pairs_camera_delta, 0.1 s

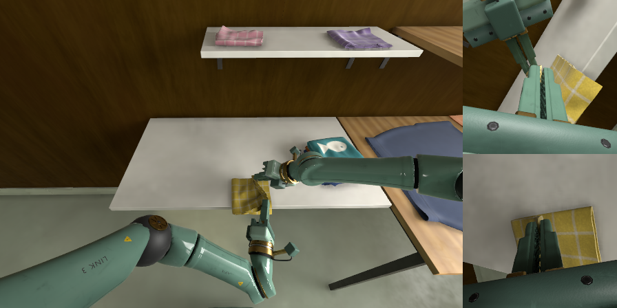R 97 84 657, -57 21 79, 79 41 46, 4. L 110 161 589, 21 -73 65, 32 67 66, 3. Base. Head 0 48. Camera 1346, 0 -67 -74

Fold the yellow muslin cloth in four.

R: position x=+3 y=+4 z=+4 rotation rx=+0.0 ry=-0.7 rz=+0.7 grip=-4 | L: position x=+5 y=+6 z=+6 rotation rx=+1.0 ry=-3.3 rz=+3.0 grip=-3 | base forward=+0 left=+0 turn_left=+0.0
